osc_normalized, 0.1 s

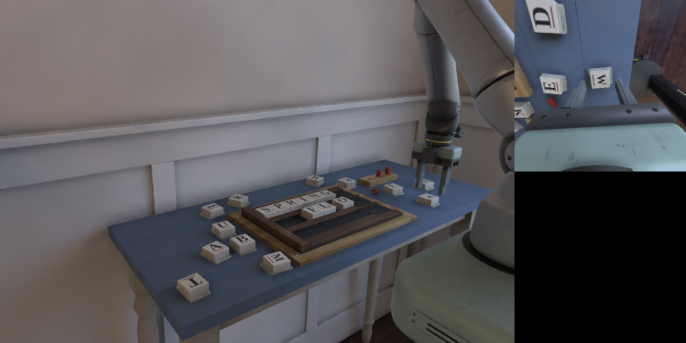R 381 -318 849, 0 0 -100, -100 -5 0, 55. Base. Camera -154 639 1212, 78 -55 -31, -57 -82 1

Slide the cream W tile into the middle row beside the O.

[-0.001, -0.001, -0.045, 0.000, 0.000, 0.000, 0.00, 0.000, 0.000, 0.000]
